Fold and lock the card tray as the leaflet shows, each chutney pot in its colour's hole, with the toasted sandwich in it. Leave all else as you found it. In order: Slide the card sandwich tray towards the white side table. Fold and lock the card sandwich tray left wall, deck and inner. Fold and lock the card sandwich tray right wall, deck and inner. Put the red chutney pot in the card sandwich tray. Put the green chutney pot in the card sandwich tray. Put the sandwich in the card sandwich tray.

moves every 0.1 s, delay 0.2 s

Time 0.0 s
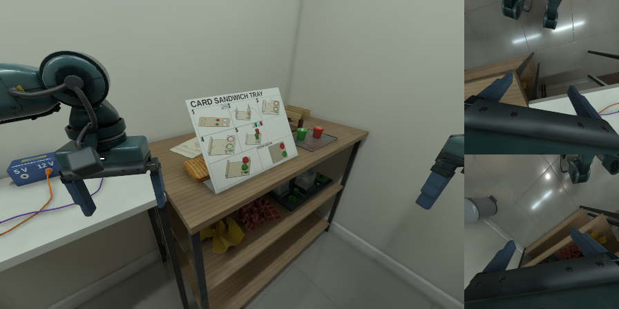C529 R604564316500600501401500485110e622511243 L450563313500600500401500484110e388520275 E490528

hold
E502510
E508535
E517569
E524600
E528618
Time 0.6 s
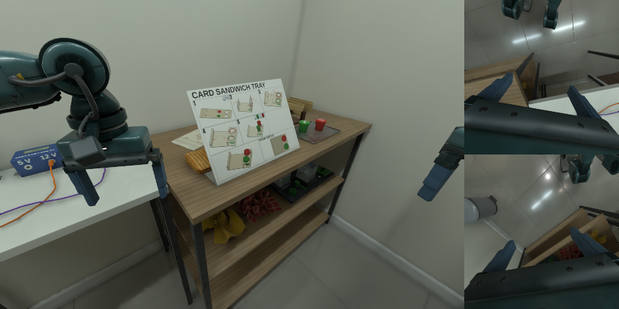C531 R605563315500600501401500486110e622510242 L451562314500600500401500485110e388519276 E491531

E528618
E524598
E516564
hold
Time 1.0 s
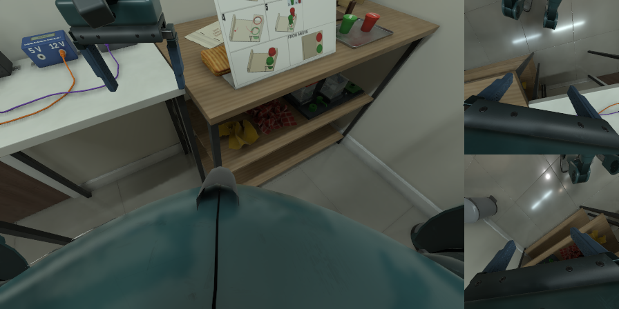C560 R615553307500600501400500498110e623500232 L461552324500600500400500497110e394509293 E498559

hold
hold
hold
hold
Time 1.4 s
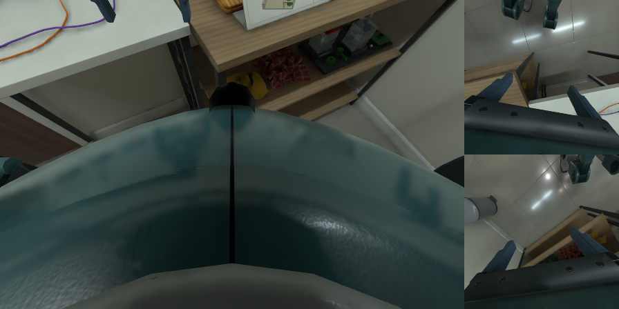C569 R618550305500600501400500502110e623497230 L465549328500600500400500501110e397507300 E500569

hold
E500499
E503483
E509455
E516423
E520403
E520404
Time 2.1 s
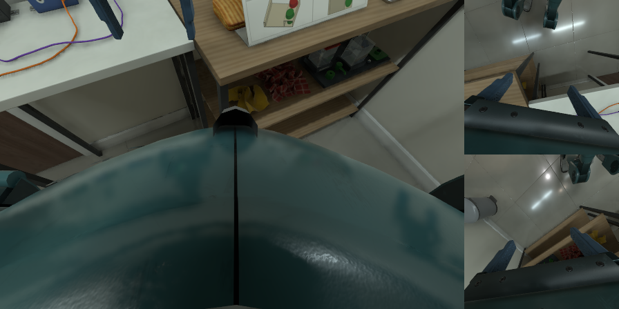C566 R618551303500600501400500503110e623498227 L466550327500600500400500502110e398507300 E501565

E515428
hold
hold
hold
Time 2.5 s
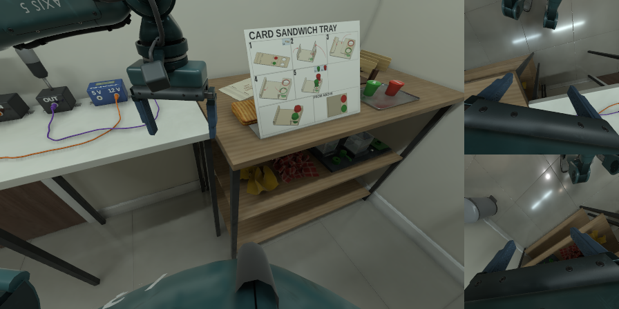C544 R623558287500600501401500511110e622505212 L474557324500600500400500510110e403514303 E505544

hold
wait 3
R500498500 L500498500
R500493500e500493500 L500493500e500493500
R500485500e500485500 L500485500e500485500
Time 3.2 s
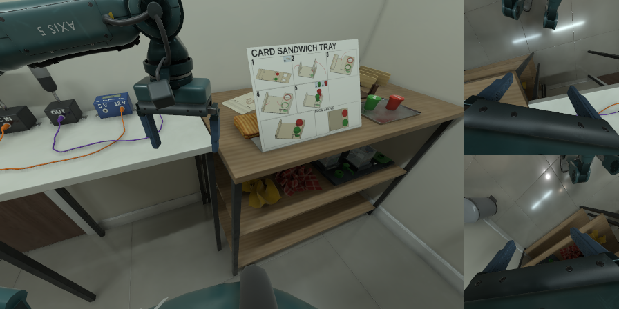C540 R624560285500600501401500513110e621506210 L475558324500600500401500511110e404516304 E506540

R500479500e500479500 L500478500e500479500
R500474500e499477500 L500474500e501477500
R500474500e499477500 L500474500e501477500
R500477500e500478500 L500477500e500478500
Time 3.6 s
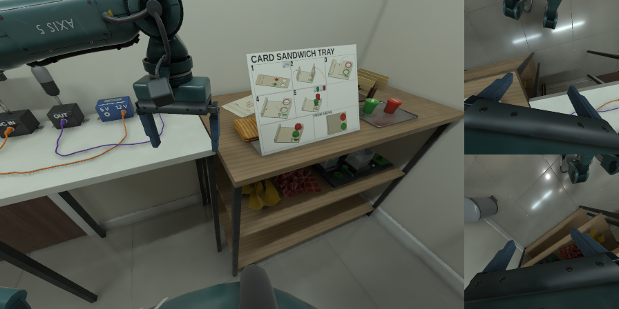C540 R624559285500600501401500513110e621506210 L475558324500600500401500511110e404516304 E506540

R500479500e500479500 L500479500e500478500
R500479500e500479500 L500480500e500479500
R500479500e500479500 L500480500e500479500
R500479500e500479500 L500479500e500479500
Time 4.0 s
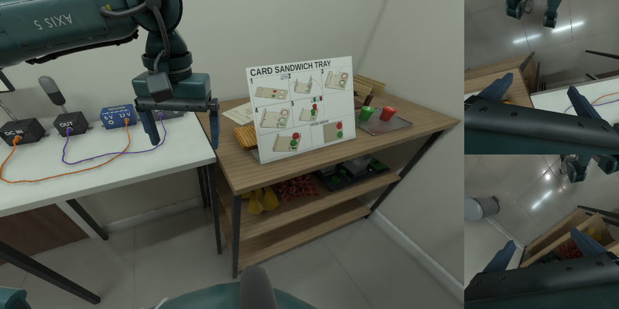C540 R624558285500600501401500513110e621506210 L475557324500600500401500511110e405515304 E506540

R500480500e500480500 L500480500e500480500
R500481500e500480500 L500481500e500480500
R500480500e500480500 L500481500e500480500
R500481500e501480500 L500481500e500480500
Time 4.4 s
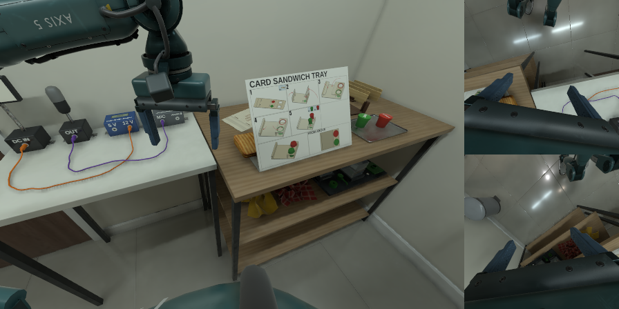C540 R624558285500600501401500513110e621505210 L475556324500600500401500511110e405515304 E506540

R500486500e501481500 L500485500e499482501
R500493500 Le499490501
L500499500
hold
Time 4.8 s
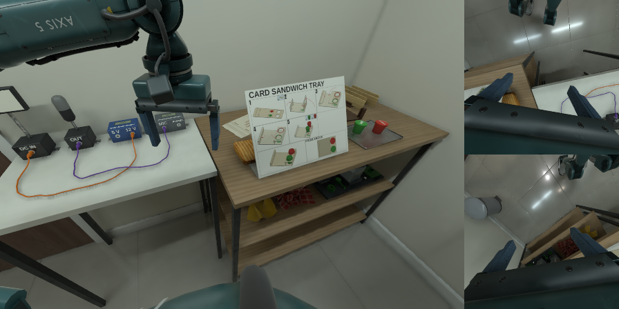C540 R624559285500600501401500513110e621506210 L475558324500600500401500511110e404516304 E506540

hold
hold
L499500502498488498500
L497501504496474496500
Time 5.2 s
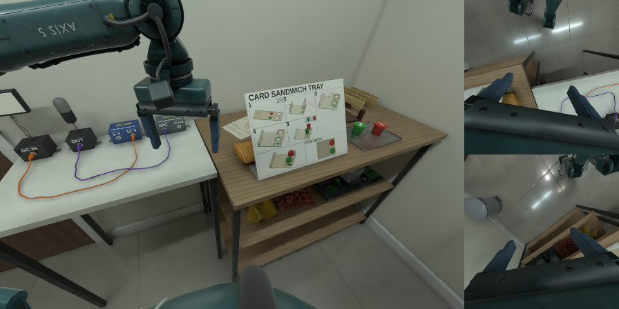C540 R624560285500600501401500513110e621506210 L475559324500600500401500511110e404516304 E506540

L496502506493461495500
R500500500 L496503508492453493500e488502493
L497503509491449493500e486501491
L498503510491448493500e486502491
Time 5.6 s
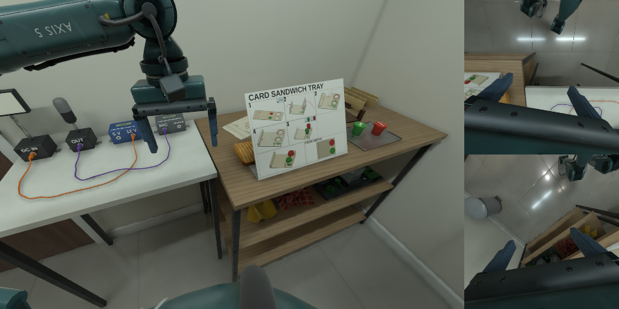C540 R624560285500600501401500513110e621506210 L474559325505600495402504479110e402517303 E506540

L499503511491448493500e486504491
L500504513492449492500e486504490
L502504514495450490500e483504487
L504505516498450487500e481505485
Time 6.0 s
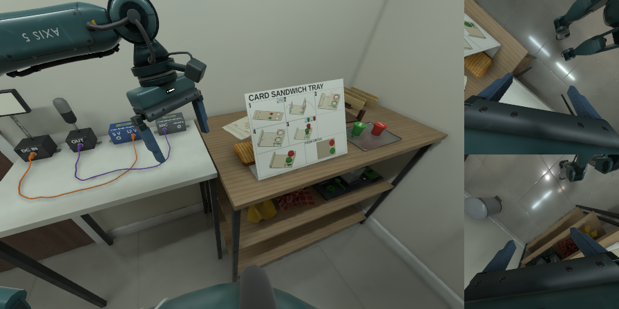C540 R624560285500600501401500513110e621506210 L473561330521598492443505418110e397518300 E506540

L506505519504452483500
L507505521510454480500
L508505521513458480500
L509505521512462482500
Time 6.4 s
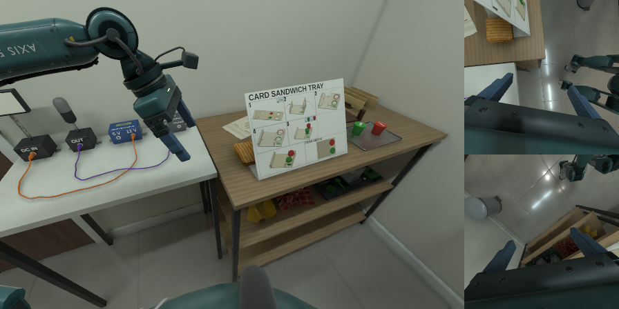C540 R624559285500600501401500513110e621506210 L475563337539592511513506401110e389520294 E506540

L510505520511464483500
L510506520511465483500e506517513
L508506519511466483500e511530521
L506504517509469485500e516530524
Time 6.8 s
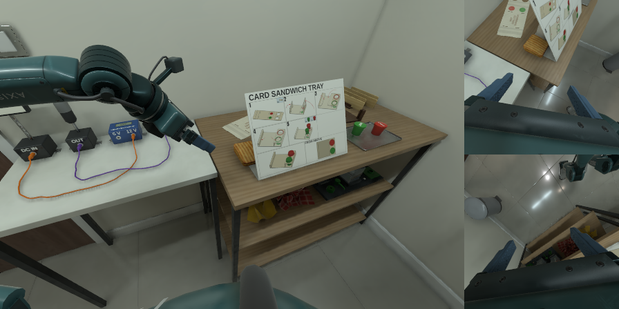C540 R624559285500600501401500513110e621506210 L478565346543575550566511426110e385523291 E506540

L505502513507475488500
L503500507505486493500
L500500503
hold
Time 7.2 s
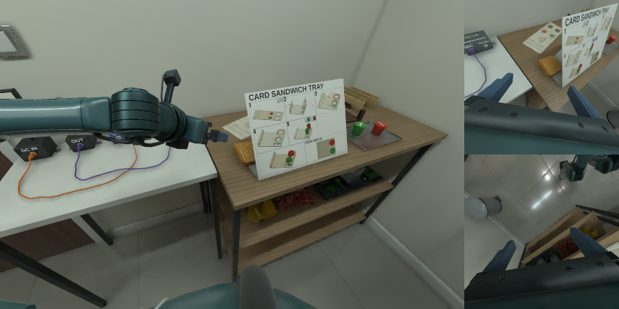C540 R624560285500600501401500513110e622506210 L481567352532561573591503458110e391533299 E506540

hold
hold
R501500501
R503501502502500499500
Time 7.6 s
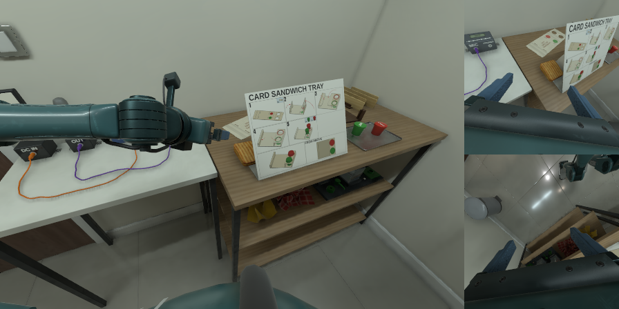C540 R624560285500600501401500513110e621506210 L481567353528557577594500466110e392534300 E506540

R507503505503501497500
R510505507505501496500
R513506510506501495500
R516506513509501493500e504509496
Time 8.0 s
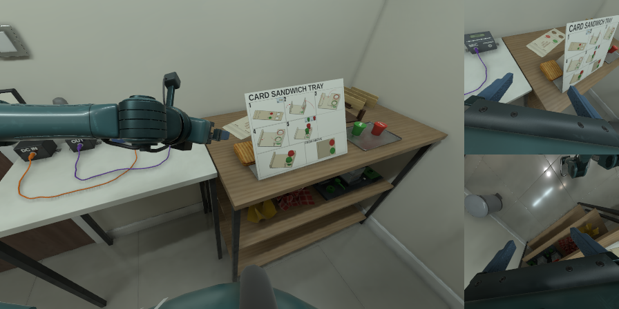C540 R626560287503600504401502513110e622506210 L481567353528557577594500466110e392534300 E506540

R520506515510502492500e504510496
R522506517512501491500e504511496
R523505520513500490500e504512496
R523503524515499489500e505513496
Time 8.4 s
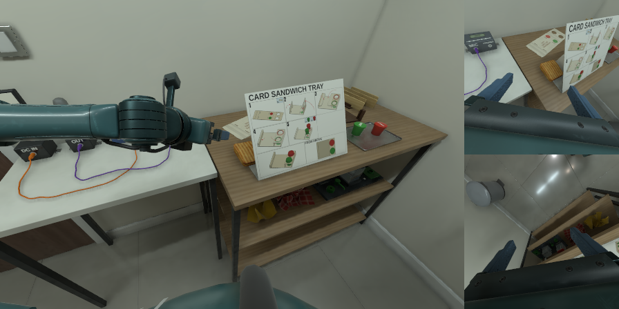C540 R632563291511598514402509516110e623510208 L481567353528557577594500466110e392534300 E506540

R523502526516499488500e505514497
R522500529518497487500e505515497
R519497532519495487500e505516497
R515493534520493486500e505517499
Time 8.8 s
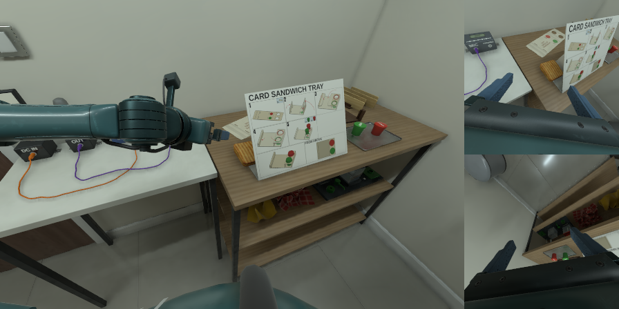C540 R642564300526591533404521518110e625515207 L481567353528557577594500466110e392534300 E506540

R509489536521491486500e505518500
R502486538522488485500e505519501
R493483540522485485500e505518503
R484480539522482485500e505519505
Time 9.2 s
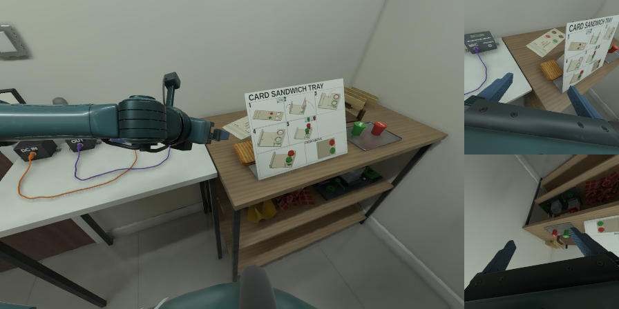C540 R649561316539568563409537517110e627522207 L481567353528557577594500466110e392534300 E506540

R478476538522481484500e505519507
R475471535522480484500e505520508
R472469532521480483500e505520510
R467468528520479482500e505519512
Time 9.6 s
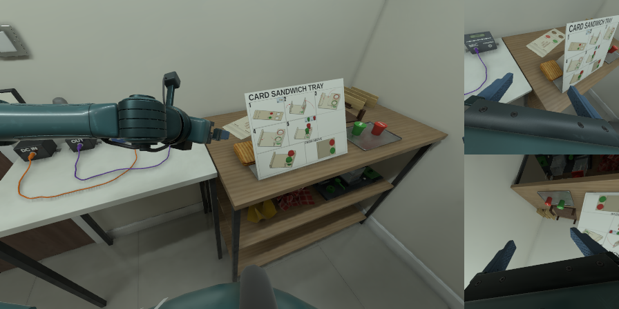C540 R644553330533540585415551509110e629530209 L481567353528557577594500466110e392534300 E506540

R458472525518477481500e504516515
R450475521516475480500e504513517
R443482516513474479500e504511518
R439488512511473477500
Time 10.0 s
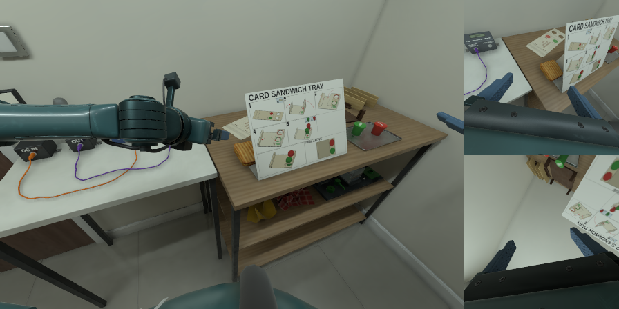C540 R627540344506505600432573500110e631538214 L481567353528557577594500466110e392534300 E506540

R437496507509473475500
R438505503506473473500
R442514499503474472500
R447522495500475470500
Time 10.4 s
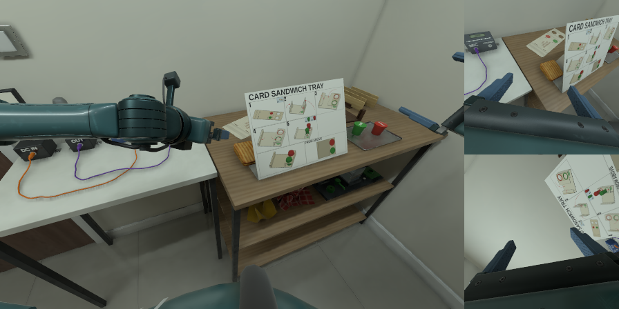C540 R602536349468496595463592491110e632542222 L481567353528557577594500466110e392533300 E506540

R455529493498477469500
R467533492496480468500
R478537492495482467500
R490538492494485466500
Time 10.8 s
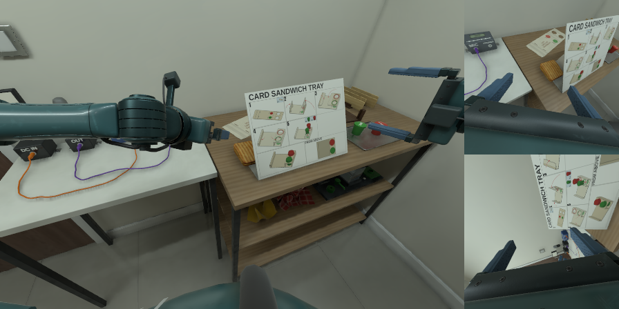C540 R581546347440518578509598484110e632544231 L481567353528557577594500466110e392533300 E506540

R501537493494489466500
R512532495493492467500
R521528496493494468500
R528523497493497469500
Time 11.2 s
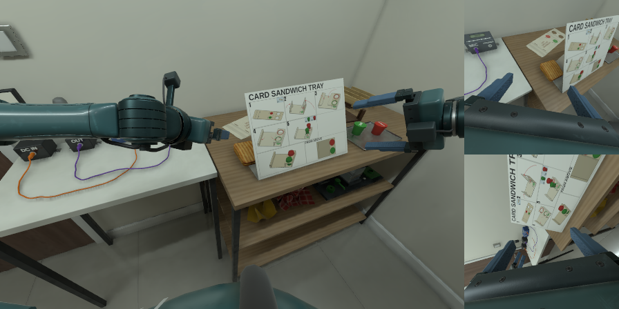C540 R578561344444554563557580482110e632544238 L481567353528557577594500466110e392533300 E506540

R533517498494499470500
R536510498495501471500
R538505498495503473500
R537500498496504476500e495438496 Le499500500
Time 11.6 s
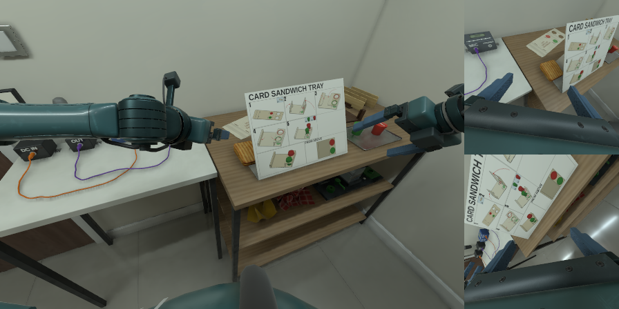C540 R588569343467577555583551479110e631543244 L481567353528557577594500466110e392533300 E506540

R536496499497504479500e493428493
R543492497498506477500e493433490 L500500500
R553490494498508475500e493447490
R553488493498509477500e494464491
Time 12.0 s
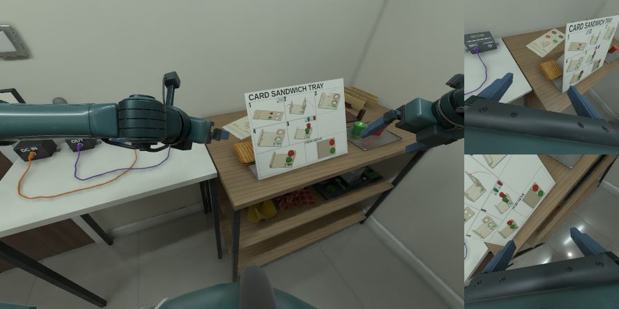C540 R598571343493586551594522475110e630535246 L481567353528557577594500466110e392534300 E506540

R537489495499507484500e496482496
R517494498499503491500e498494500
R508497499499501495500e499497501
hold
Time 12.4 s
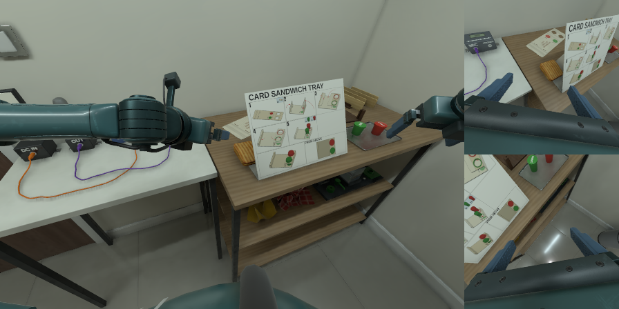C540 R614566341519585548594498466110e628521244 L481567353528557577594500466110e392534300 E506540

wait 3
R500500500
B500501499
B500503497
B500506495
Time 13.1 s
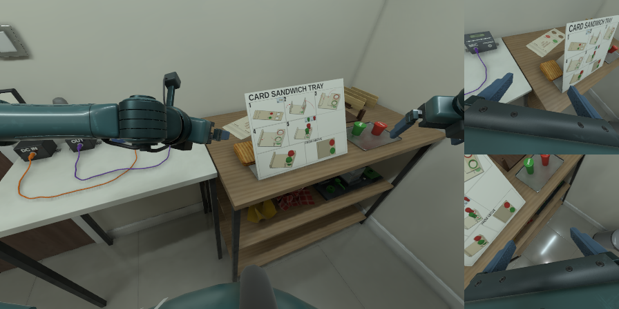C540 R616566341524585547594493466110e627520244 L481567353528557577594500466110e392534300 E506540

B501509492
B501513489
B501516486
B502518484
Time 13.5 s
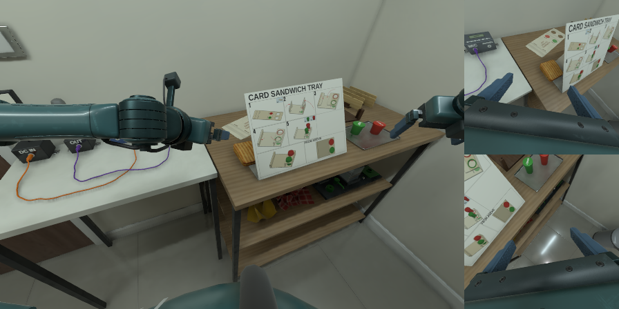C540 R616566341523585547594493466110e627520244 L481567353528557577594500466110e392534300 E506540

B502520482
B502523480
B502526477
B503528475
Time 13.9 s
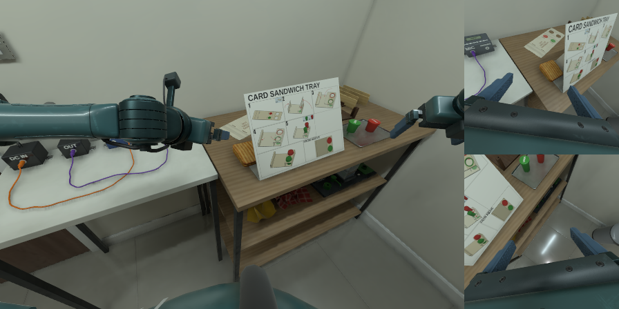C540 R616566341523585547594493466110e627520244 L481567353528557577594500466110e392534300 E506540

B503531473
B503533472
B503534470
B503535468
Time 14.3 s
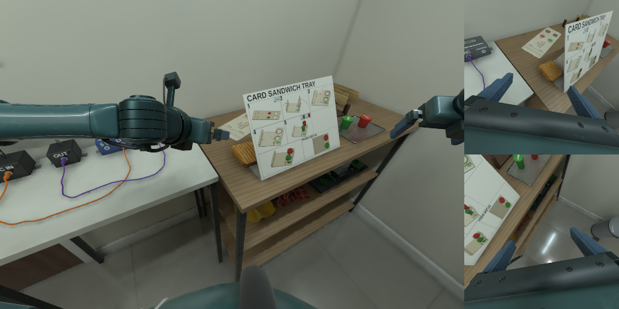C540 R616566341523585547594493466110e626520243 L481567353528557577594500466110e391534302 E506540

B504537467
B504539466
B504539466
B504540465
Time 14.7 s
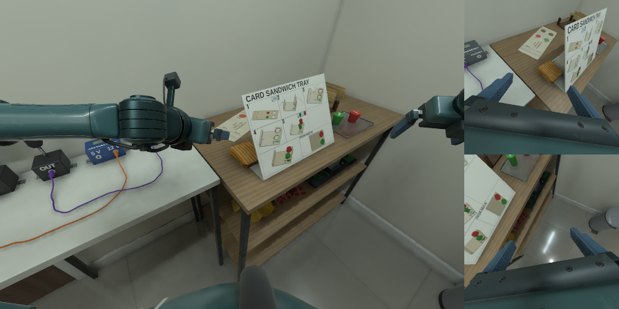C540 R616566341523585547594493466110e627520244 L481567353528557577594500466110e392534300 E506540

B504541464
B504541463
B504541463
B504541464
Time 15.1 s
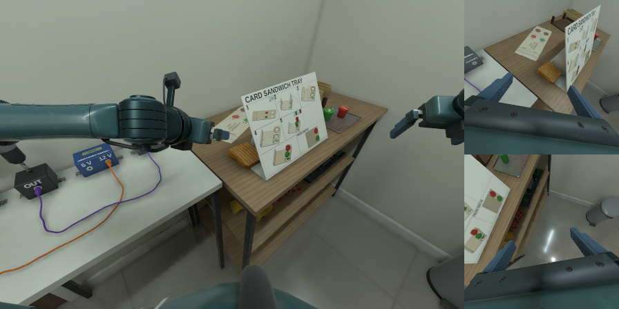C540 R616566341523585547594493466110e627520244 L481567353528557577594500466110e392534300 E506540

B504541464
B504540465
B504540465
B504539466
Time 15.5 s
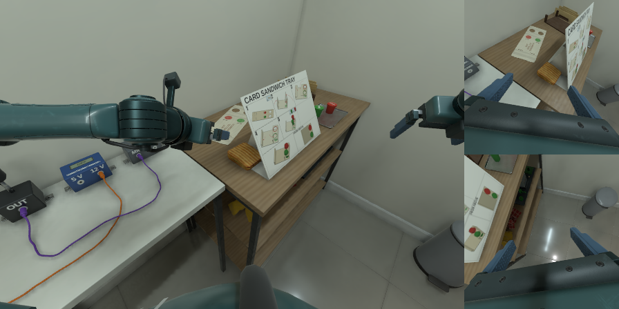C540 R616566341523585547594493466110e628520244 L481567353528557577594500466110e392534300 E506540

B504537467
B504536468
B503534470
B503533471
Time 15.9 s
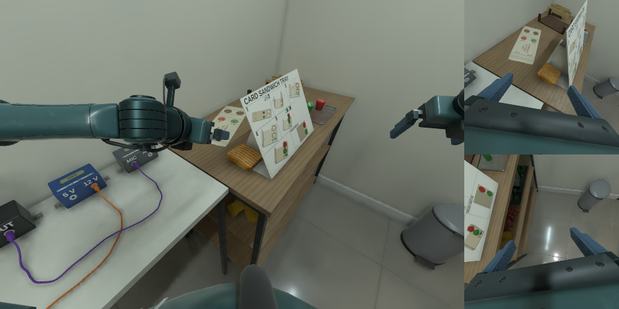C540 R616566341523585547594493466110e628520244 L481567353528557577594500466110e392534300 E506540

B503530473
B503528475
B502526477
B502524479
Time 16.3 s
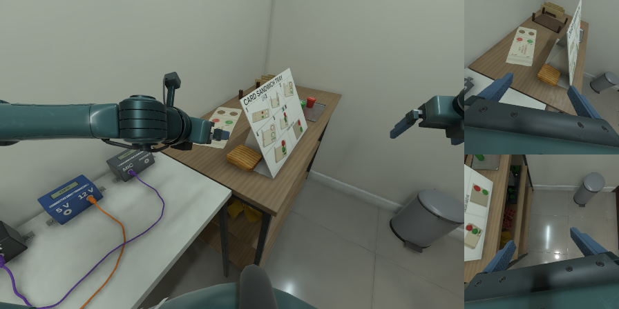C540 R616566341523585547594493466110e628520244 L481567353528557577594500466110e392534300 E506540

B502521481
B502518484
B501515487
B501512489
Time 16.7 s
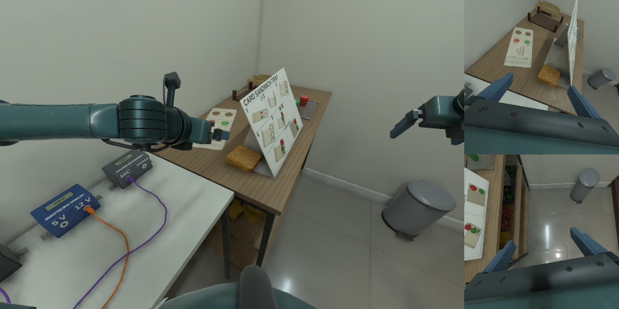C540 R616566341524585547594493466110e628520244 L481567353528557577594500466110e392534300 E506540

B501510491
B500507494
hold
hold
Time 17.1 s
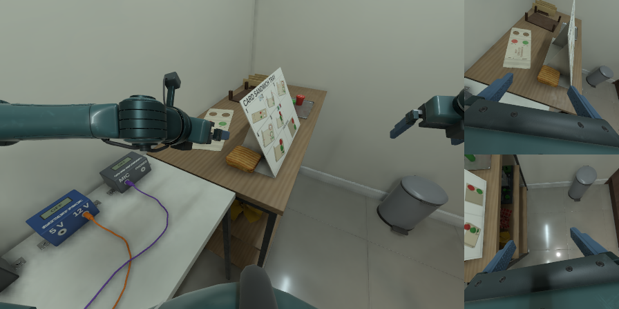C540 R616566341523585547594493466110e628520244 L481567353528557577594500466110e392534300 E506540

hold
hold
hold
hold
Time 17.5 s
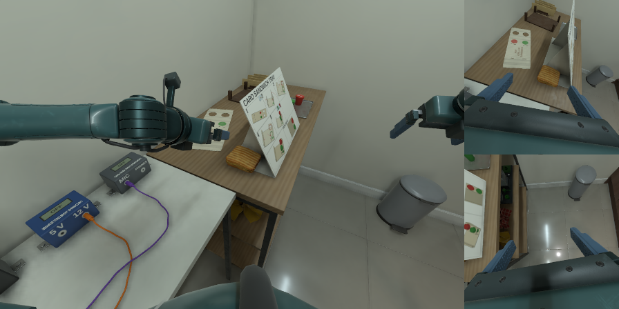C540 R616566341523585547594493466110e627520244 L481567353528557577594500466110e392534300 E506540

hold
R500501500 L500501500
R500505500e500505500 L500505500e500505500
R500513500e500513500 L500513500e500513500
R500521500e500520500 L500521500e500520500
